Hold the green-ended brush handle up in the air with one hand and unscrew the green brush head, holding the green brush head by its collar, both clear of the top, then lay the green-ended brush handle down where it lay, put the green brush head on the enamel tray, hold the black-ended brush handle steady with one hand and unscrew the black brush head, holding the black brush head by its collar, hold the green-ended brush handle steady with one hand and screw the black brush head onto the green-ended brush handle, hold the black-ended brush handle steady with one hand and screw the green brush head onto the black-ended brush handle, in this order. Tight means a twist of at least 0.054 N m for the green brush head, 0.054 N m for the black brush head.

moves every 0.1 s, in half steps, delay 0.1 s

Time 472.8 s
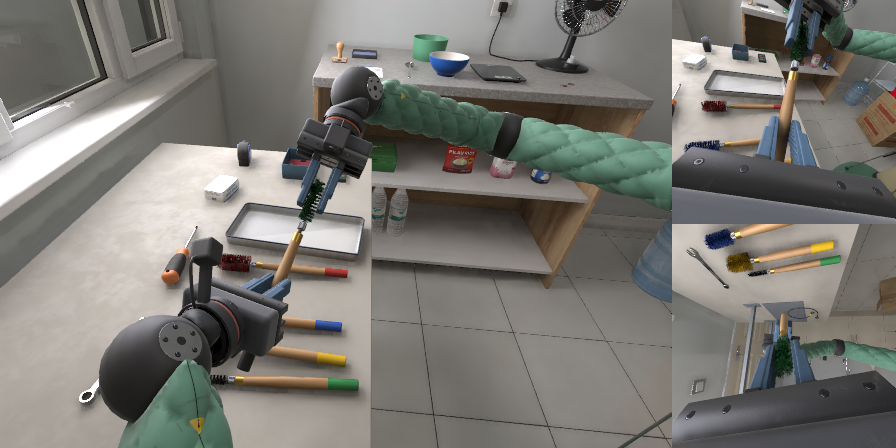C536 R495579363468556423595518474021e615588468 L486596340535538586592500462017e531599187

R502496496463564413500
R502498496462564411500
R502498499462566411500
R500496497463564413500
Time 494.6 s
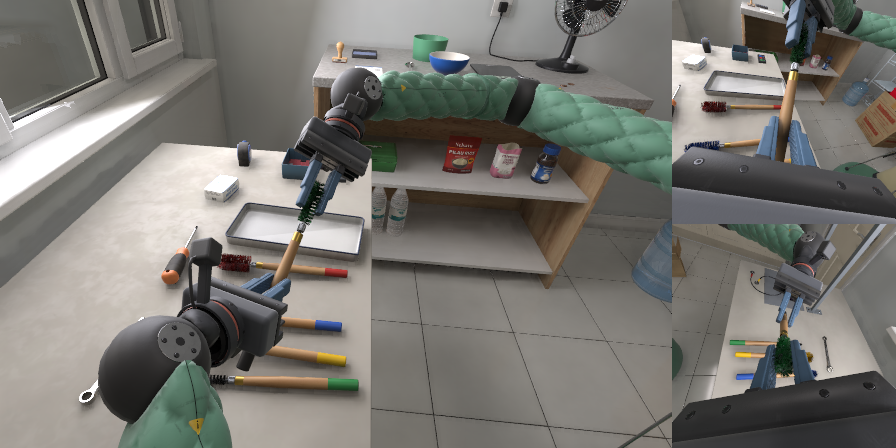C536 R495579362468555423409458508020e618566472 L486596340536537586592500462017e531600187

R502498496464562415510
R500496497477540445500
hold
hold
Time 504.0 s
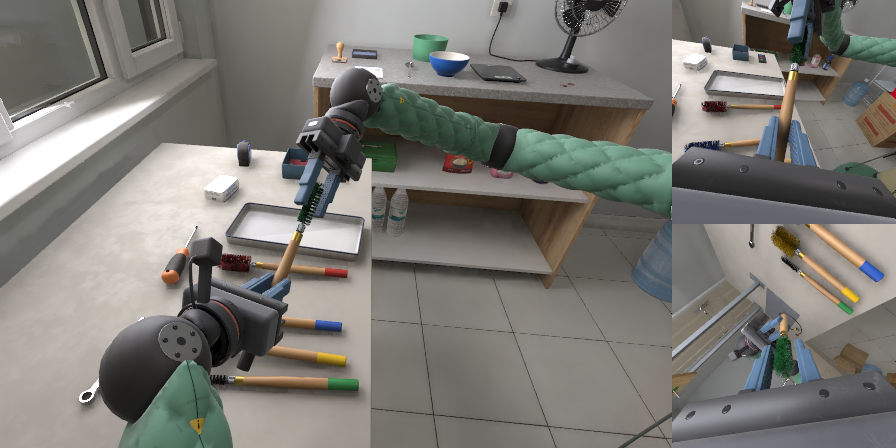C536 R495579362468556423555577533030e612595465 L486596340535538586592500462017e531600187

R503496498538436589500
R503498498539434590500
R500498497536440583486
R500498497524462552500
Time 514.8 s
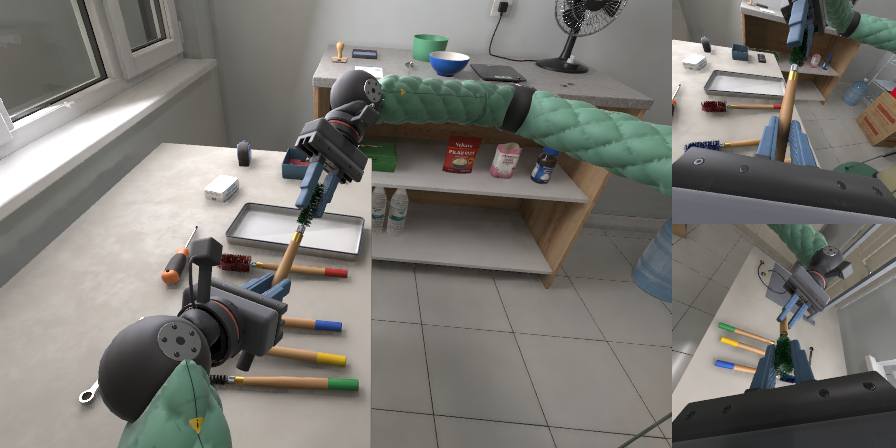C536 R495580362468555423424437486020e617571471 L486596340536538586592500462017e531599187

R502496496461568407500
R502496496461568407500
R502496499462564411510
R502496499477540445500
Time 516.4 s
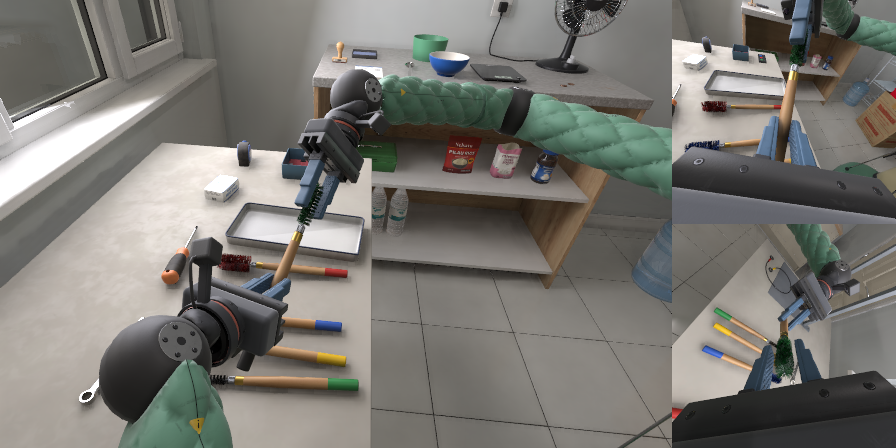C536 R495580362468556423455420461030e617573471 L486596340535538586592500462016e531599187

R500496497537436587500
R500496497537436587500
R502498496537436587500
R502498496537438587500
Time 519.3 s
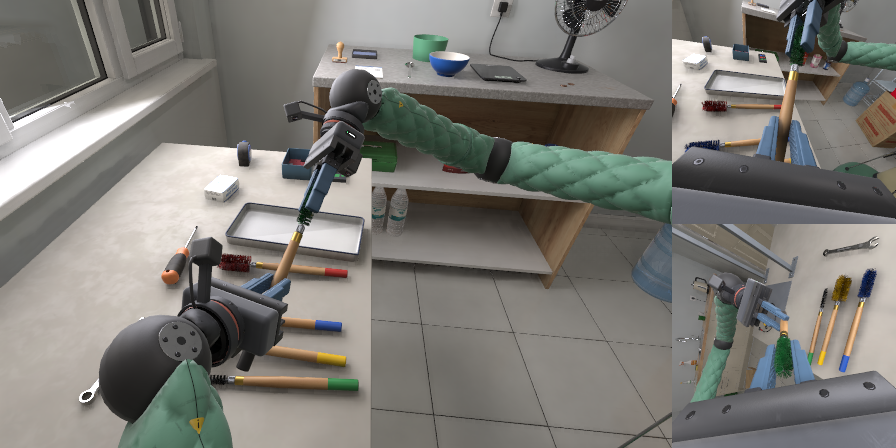C536 R495580362468556423465568564020e611602462 L486596340535538586593500462017e531599187

R503496498466558421500
R502496496466558421500
R500498497466558421500
R500498497465558419500e498480504
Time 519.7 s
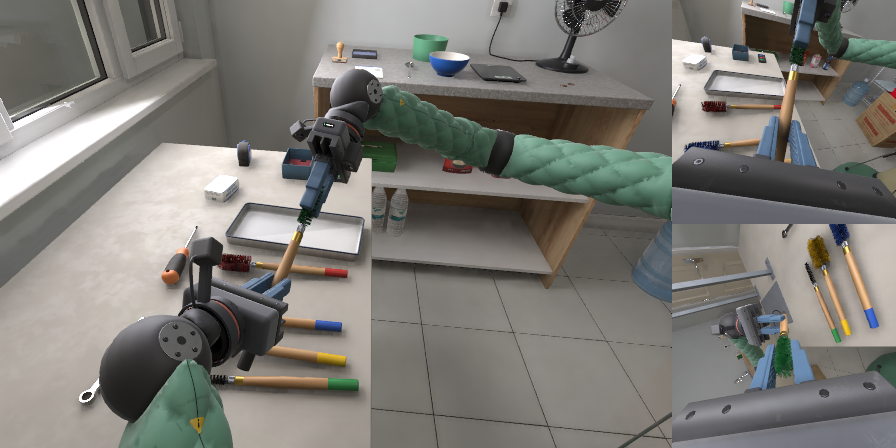C536 R495580362468556423530583548020e612598464 L486596340535538586592500462016e531599187

R502498499465558419500
R503496498465560419500
R503496498466558421500
R502496496466558421500
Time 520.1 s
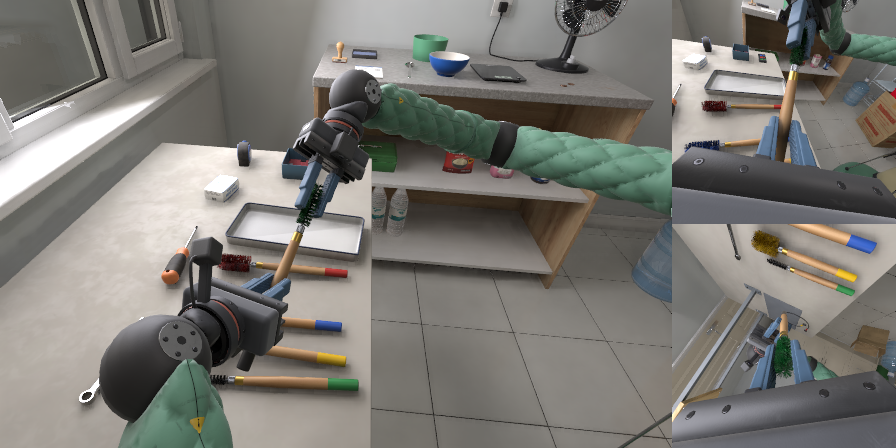C536 R495580362468555423584554504020e613593466 L486596340535538586592500462016e531599187

R500496497466558421500
R500496497465558419500
R502496499465558419500e498474504
R503498498466558421500
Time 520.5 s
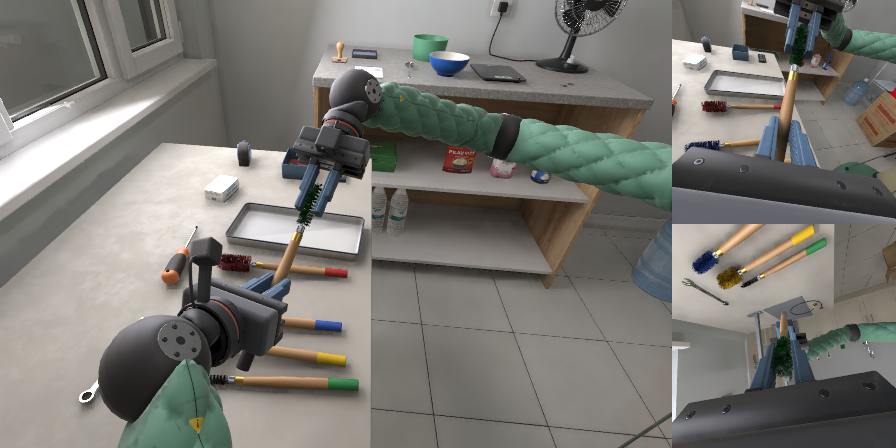C536 R494580362468556423591496460020e614588467 L486596340535538586592500462016e531599187

R503496498467558422500
R502496496465560419500
R500496497465558419500
R500496497467556422500
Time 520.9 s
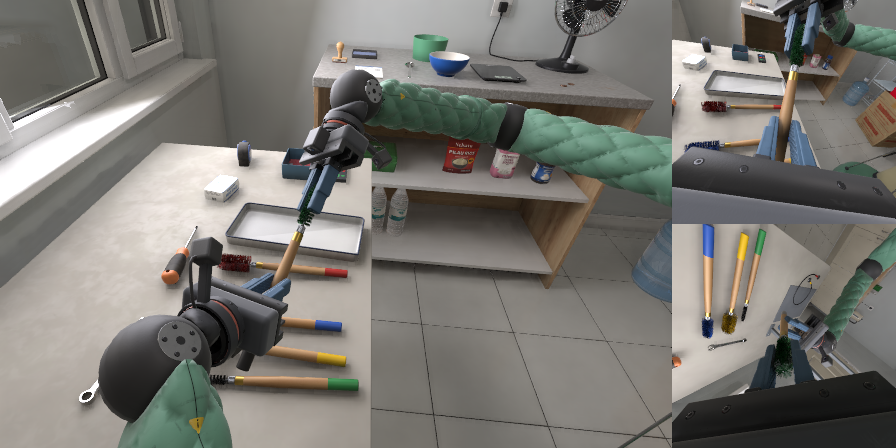C536 R495580362468555423549440437020e615582469 L486596340536538586592500462016e531599187

R503496498474546437500
R503496498481534454500
R503496498489518476500
R500496497496506491500
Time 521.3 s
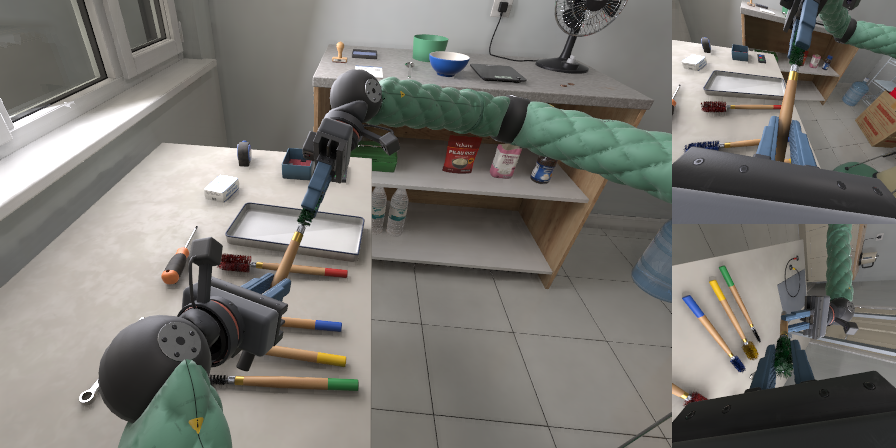C536 R495580362468555423494418443020e616578470 L486596340536537586592500461016e531599187

L500498497500498500500
hold
R503496498499502498500
R503496498493514483500
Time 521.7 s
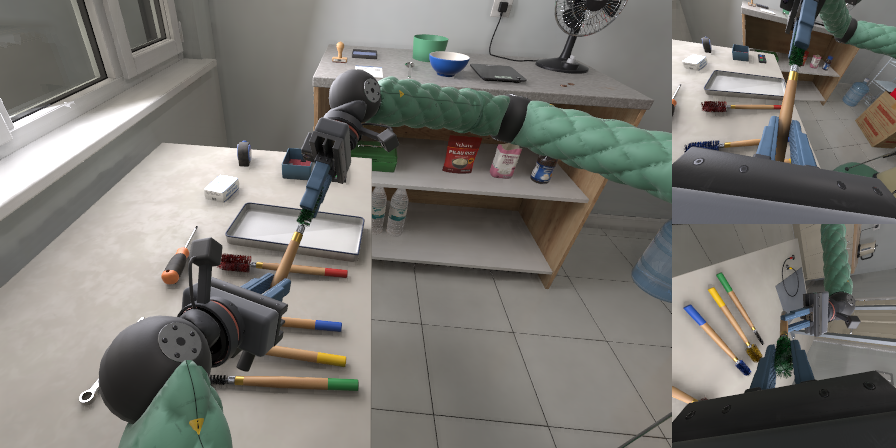C536 R494580362468556423489417445020e616577470 L486596340535537586592500462016e531599187

R503496498486524468500 L502496499
R500496497483530460500
R500496497483528460500e489486496
R500496497489518476500
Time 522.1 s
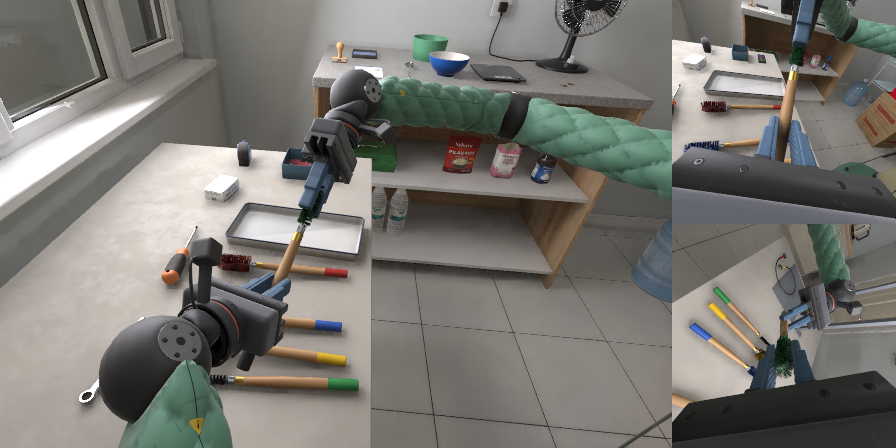C536 R495580362468556423466418455020e616576470 L486596340536537586592500462016e531599187

R503496498496508491500
hold
hold
R500498497494512482500
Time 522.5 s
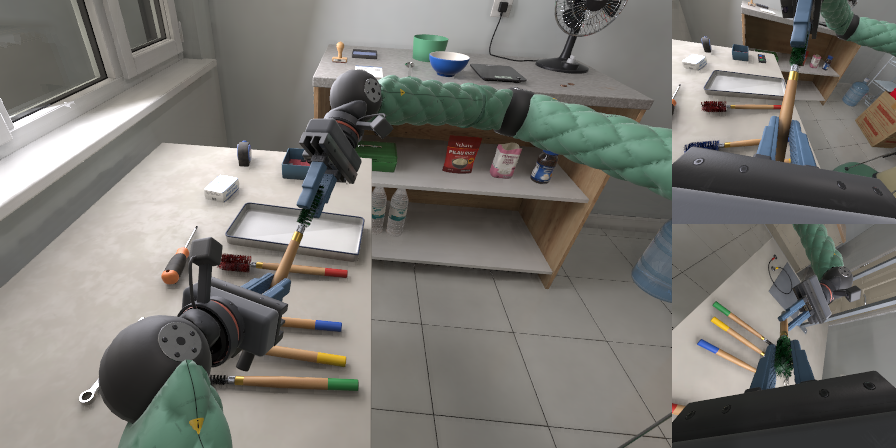C536 R495580362468555423453420462020e617574471 L486596340536538586592500462016e531599187

R500498497487524465500
R502496496482532459500
R503496498483530460500
R503496498488520474500
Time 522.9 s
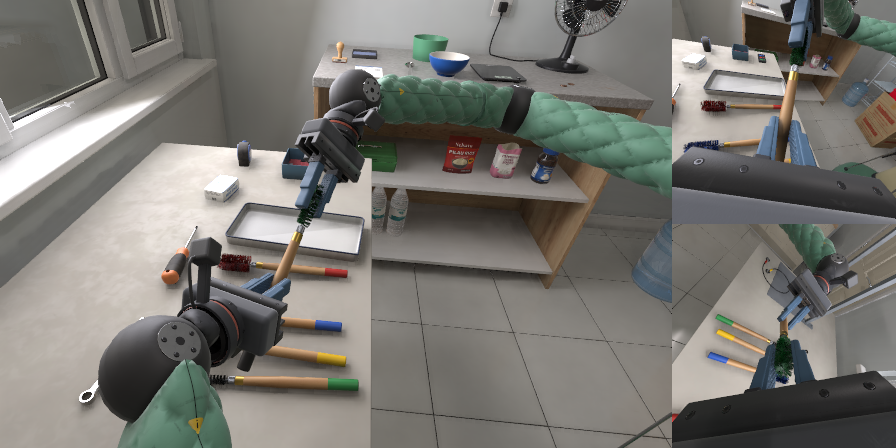C536 R494580362468556423435428475021e617572471 L486596340536537586592499462017e531599187

hold
hold
R500496497497504492500
R502496496496508488500
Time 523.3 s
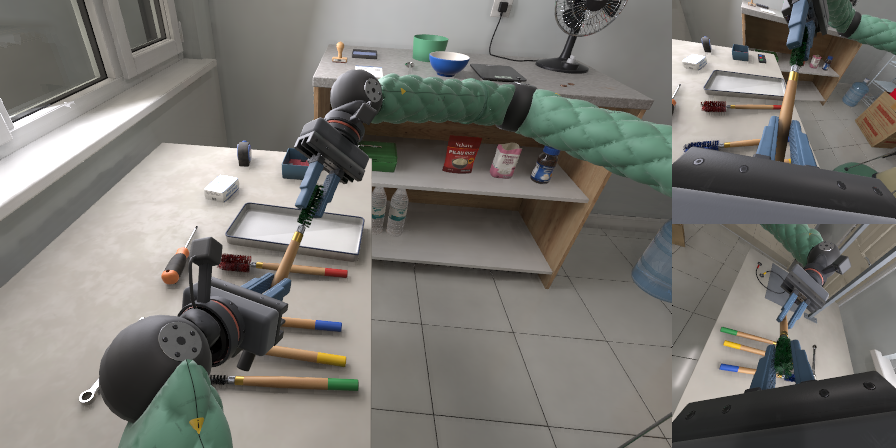C536 R495580362468556423425435485021e617571471 L486596340535537586592500462017e531599187

R502496496495510486500
R502496496493510488500
hold
R502496499498502497500
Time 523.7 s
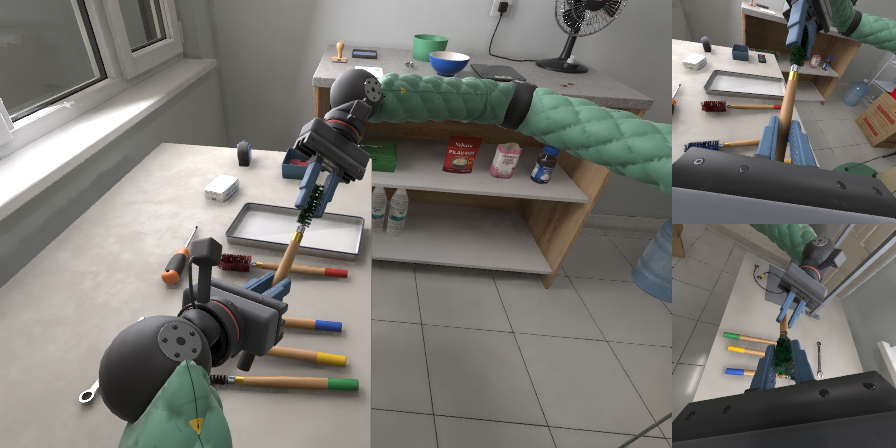C536 R495580362468556424419442492021e617570471 L486596340535537586592500462017e531599187

hold
hold
R502496496500500500516
hold
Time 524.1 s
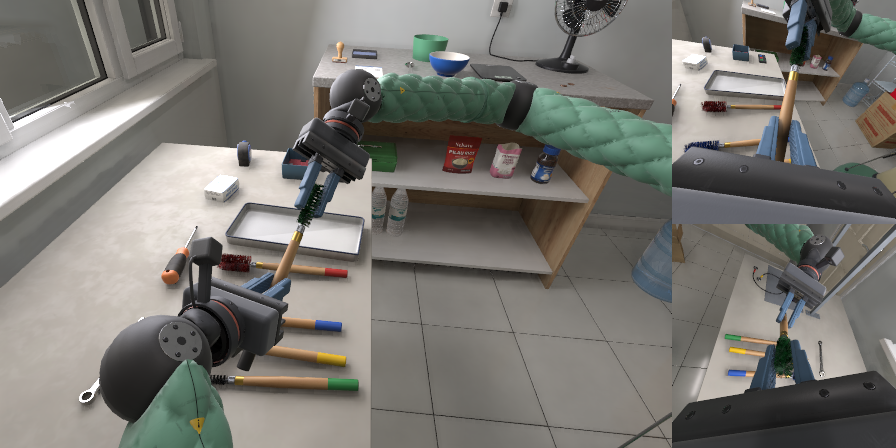C536 R494580362468556423418443493021e617570471 L486596340535537586593500462016e531599187

hold
hold
R503496500
R507488510
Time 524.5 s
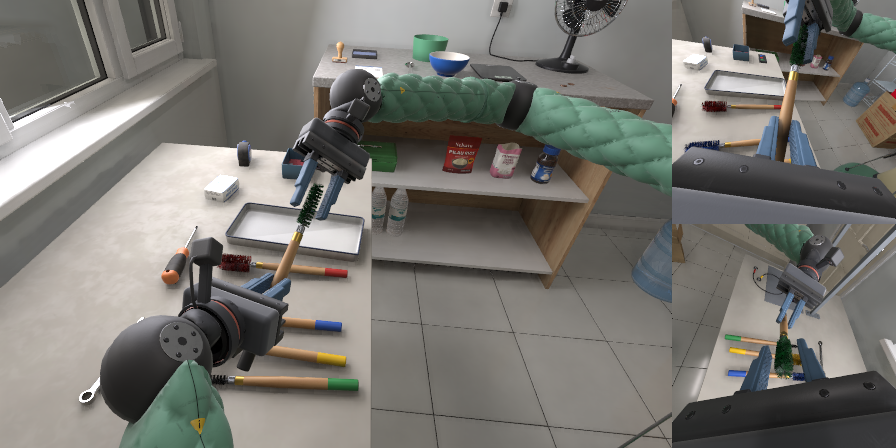C536 R495580362468556423418443493037e617570471 L486596340535538586593500462016e531599187

R512478523
R520466537
R524460547
R527454557
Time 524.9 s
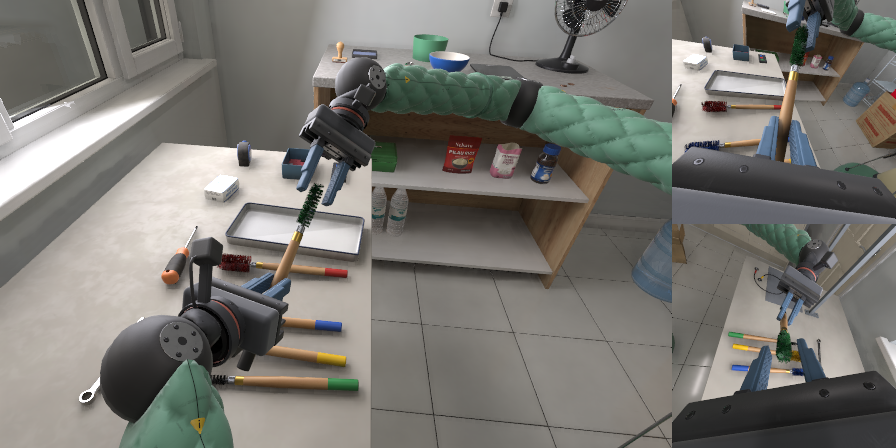C536 R497575368468556423418443493037e621569473 L486596340535538586593500462016e531599187

R528450561 L502498499
R528448561 L501500504497492500500
R528452559 L501504514495482496500
R526456553e524488509 L501508522491472494500e498498507
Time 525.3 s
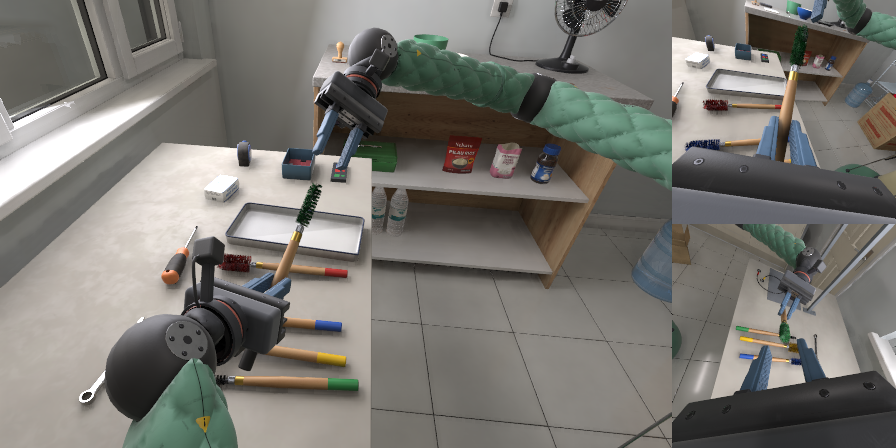C536 R503566381468556423418443493037e629566477 L485596341532539587594499466016e531599186

R520466540 L501514529488466494500e493466498
R513474528 L499516533485458493500
R510482517 L498516534482454493500
R506488508 L501518534482454493500
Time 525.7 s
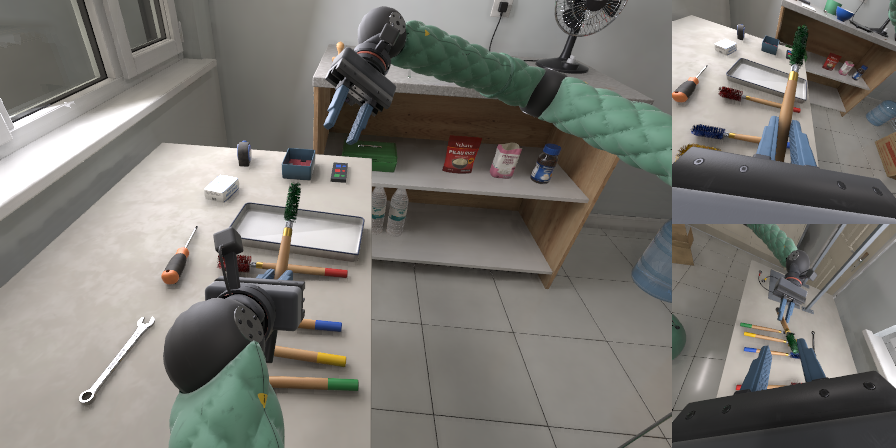C536 R506559390468556423418443493037e635564479 L485600348511546588599492492016e530591184

L501516532484454492500
L501516532485454493500
R502498496e488504497 L501516532484456492500e481434549
L503516530482456493500e480466560
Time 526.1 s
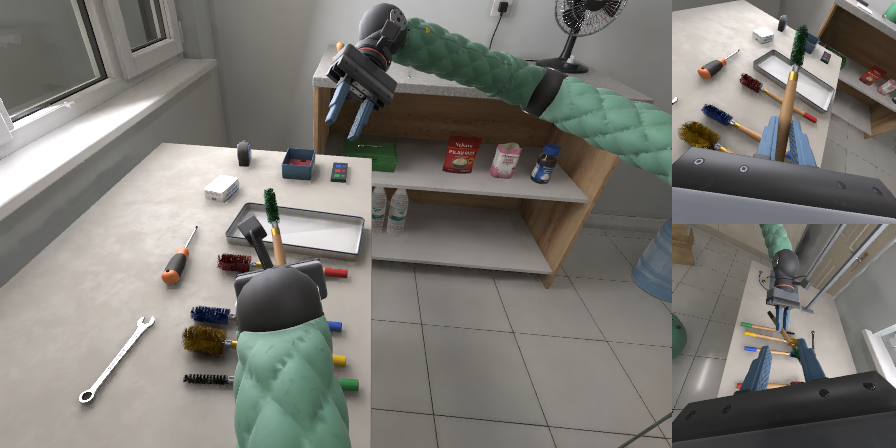C536 R506559390468556423418443493037e636564479 L485604356486555582596487525016e527571187

L503518530482454493500
L503518530484450492500
L503516530484450492500
L504518532484450492500
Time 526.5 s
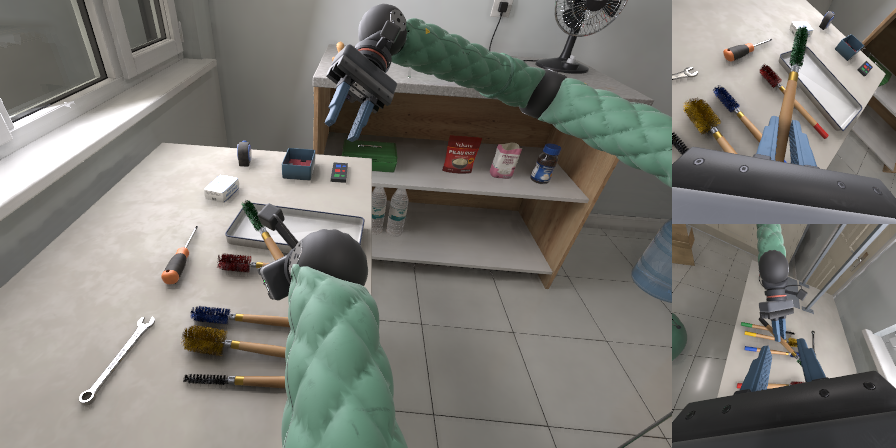C536 R506559390468556423418443493037e636565479 L485609362465566566581486557016e523565199

L504518529482452493500e484490596
L505520531481450491500e487486607
L507522530481452491500e491490609
L509538528483452490500e495506611
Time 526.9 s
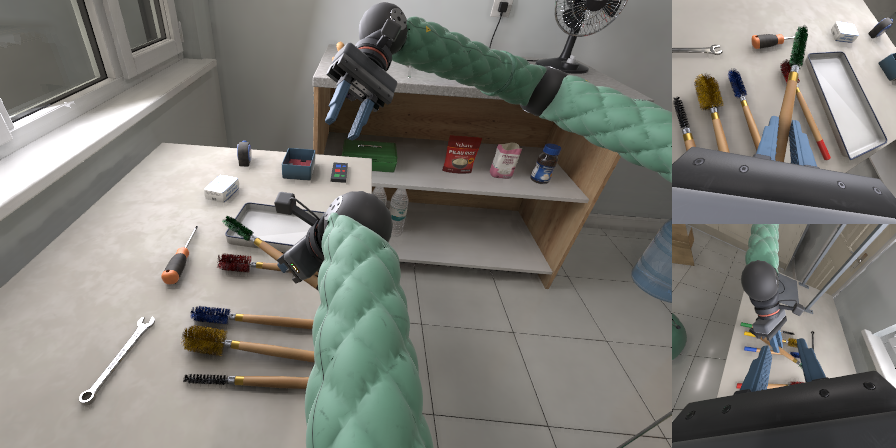C536 R507559390468556423418443493037e636563479 L485613369450575543556491582016e520562217

R500492497 L509542528483452490500
L508564521484460492500
L509584516488470494500
L506590505493482498500
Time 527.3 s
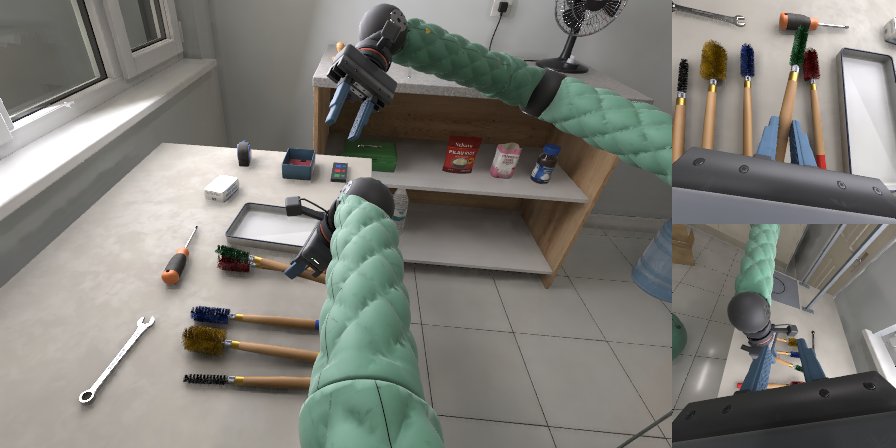C536 R507559391468556423418443493037e636564479 L486625375445582517528498596016e519563237

L503574500
L503556498500498500500e503538518
L503536498e502524513
L504520499
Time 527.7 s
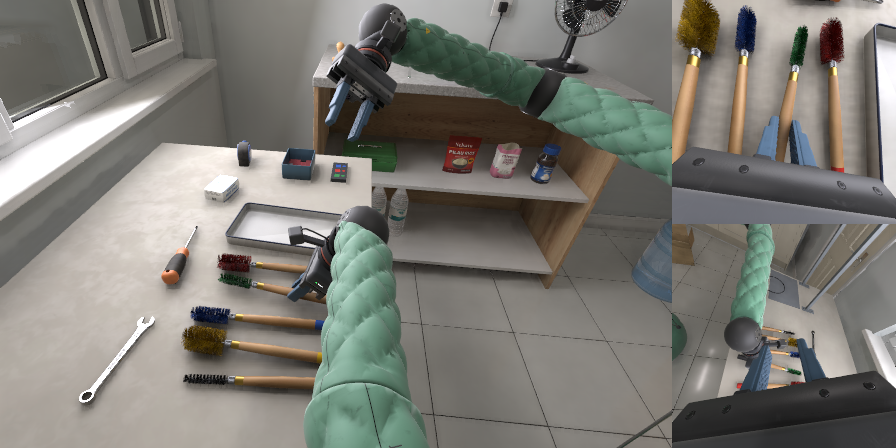C536 R506559390468556423418443493037e636564479 L487640376445583513522500597016e520572244

L502510499500500500520
hold
hold
hold
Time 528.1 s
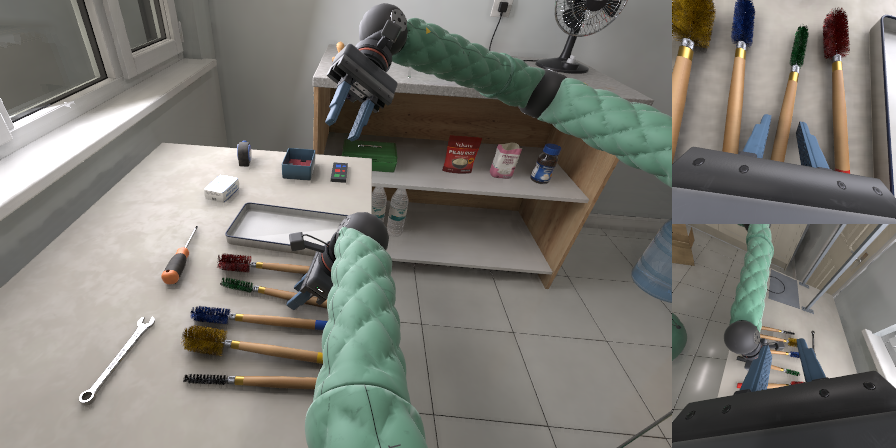C536 R507559391468556423418443493037e636564479 L487642376445583513522500597036e520573244

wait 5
L502496496
hold
L500496497
hold
hold
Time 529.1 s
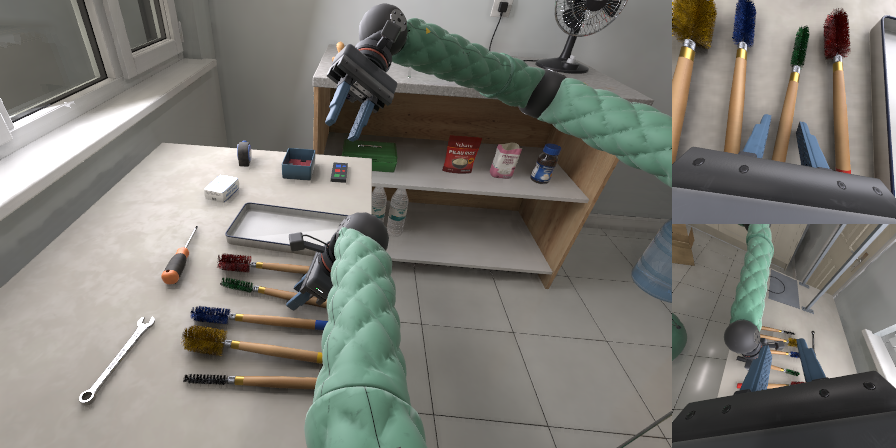C536 R507559390468556423418443493037e636564479 L487642376445583513522500597036e520573244

L502484499
L502468499
L503448498
L506434495
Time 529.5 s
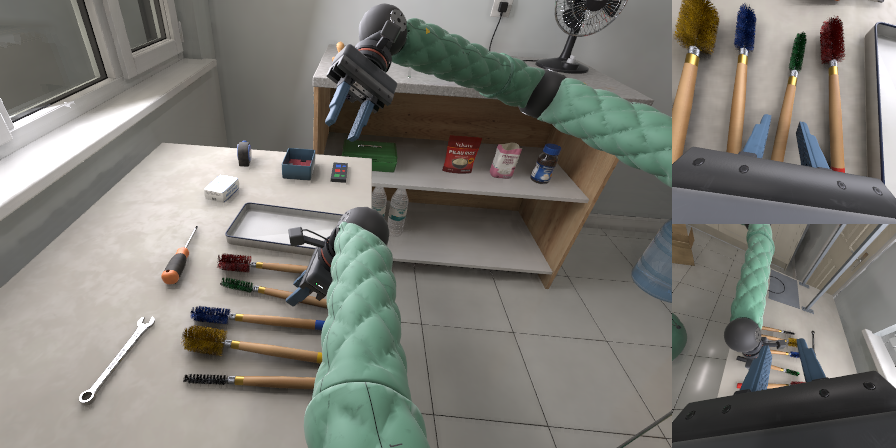C536 R506559390468556423418443493037e636564479 L487638376445583513522500597036e520572244

L520424493
L533420491e500462500
L548424487
L555428487
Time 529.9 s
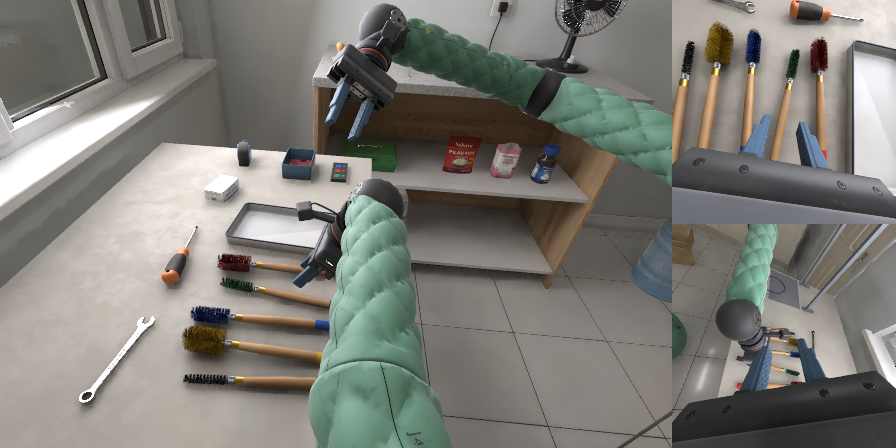C536 R506559390468556423418443493037e636564479 L491623374445582513522500597036e519564242

L554444485
L543452488
L533462491
L524474492
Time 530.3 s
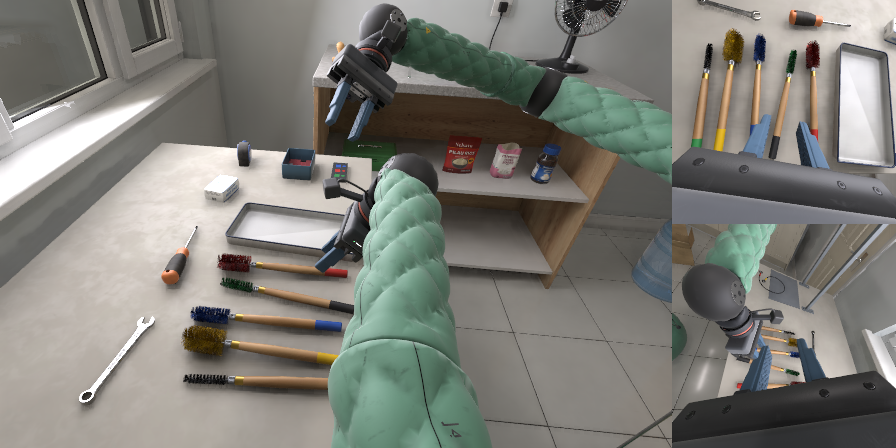C536 R507559390468556423418443493037e636564479 L502612372445582513522500597036e519557240

L514486495
hold
L503496498
hold
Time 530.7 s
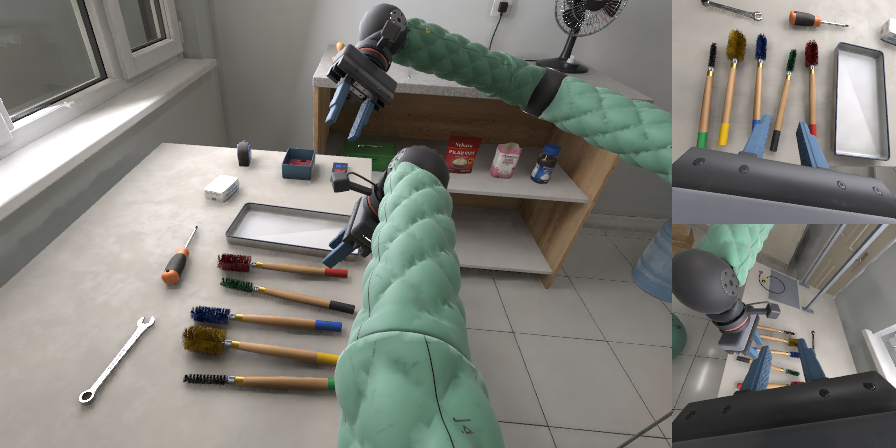C536 R507559390468556423418443493037e636564479 L504610372445583513522500597036e519555239

hold
hold
hold
hold
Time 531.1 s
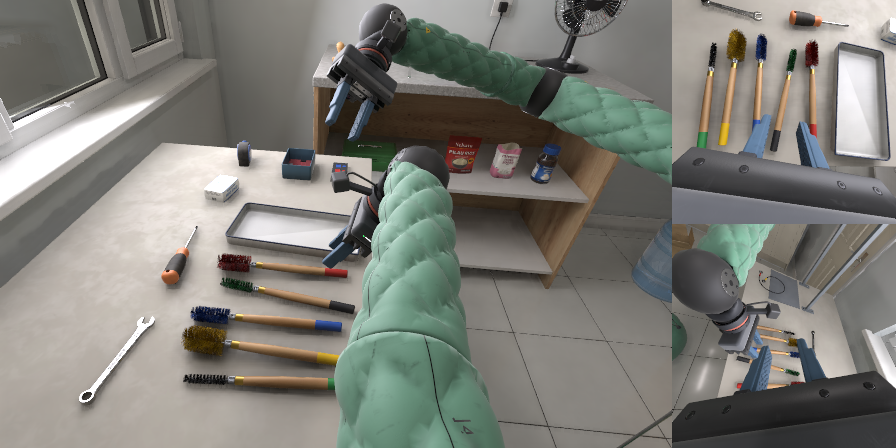C536 R507559390468556423418443493037e636564479 L504610372445583513522500597036e519555239

hold
hold
hold
hold
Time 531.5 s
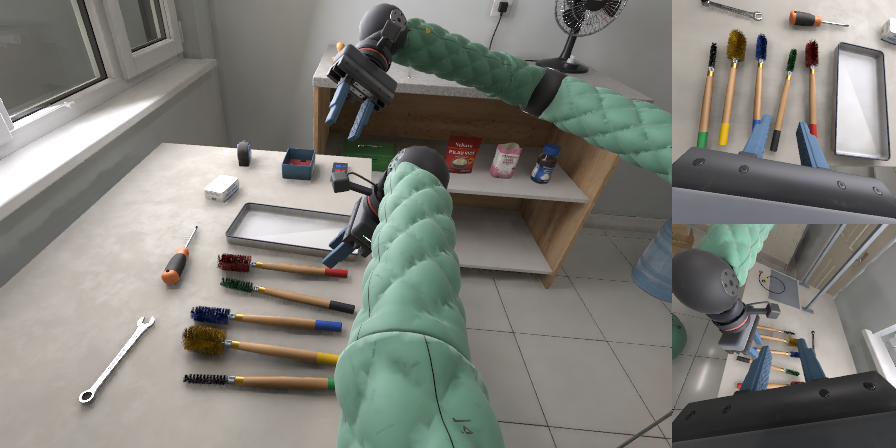C536 R507559390468556423418443493037e636564479 L504610372445583513522500597036e519555239

done
